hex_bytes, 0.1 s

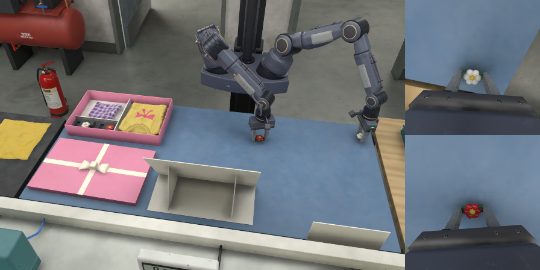R 276 1193 1247, 0 100 0, -98 0 -18, 49. L 762 1191 1257, 0 100 0, -1 0 100, 49. Base. Camera 1213, 0 69 73, 100 0 0

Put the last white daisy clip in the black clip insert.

7FE8077BF7FB80380E9878098007C1800800800987800800800
